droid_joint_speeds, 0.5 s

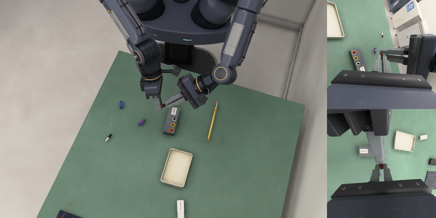R joints -7 45 25 82 -44 46 -48, 586 6 971, 34 23 -91, 93 6 37, 11. L joints -7 38 -7 91 55 44 122, 578 42 985, 29 -76 -58, -42 -64 64, 4. Torso joints 493. Camera 1280 125 2250, -47 -7 -88, -16 99 1

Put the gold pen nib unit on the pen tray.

[0.00, 0.00, 0.00, 0.00, 0.00, 0.00, 0.00, 1.00, -0.15, 0.00, -0.22, 0.01, 0.12, 0.09, 1.23, 1.00, 0.000]
